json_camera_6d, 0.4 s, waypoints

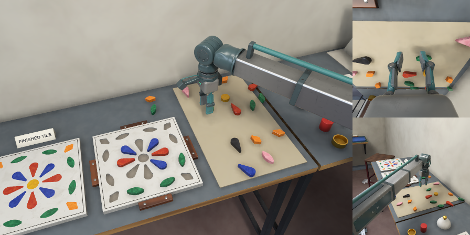R 108 -42 1064, 4 72 70, -34 -65 68, 41. Base. Camera 780, -4 -71 -70
{"arm": {"position": [0.108, -0.042, 1.064], "rotation": [-0.939, 0.262, -0.221, -0.341, -0.647, 0.682], "gripper": 0.041}, "base": [0.000, 0.000, 0.000]}

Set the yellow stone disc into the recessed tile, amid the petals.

{"arm": {"position": [0.191, -0.102, 1.138], "rotation": [-0.929, 0.281, -0.243, -0.370, -0.641, 0.672], "gripper": 0.041}, "base": [0.000, 0.000, 0.000]}
